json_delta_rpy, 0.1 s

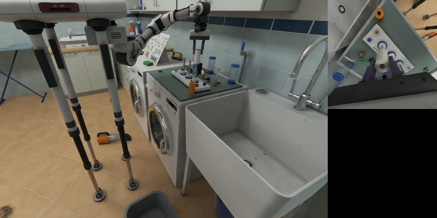R 645 -175 1088, 0 0 -100, -86 51 0, 35. Base. Camera 78 -1023 1307, 31 78 -53, 93 -38 -1

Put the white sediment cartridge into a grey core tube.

{"arm": {"position": {"x": -0.1, "y": -0.1, "z": -2.8}, "grip": 0.00}}
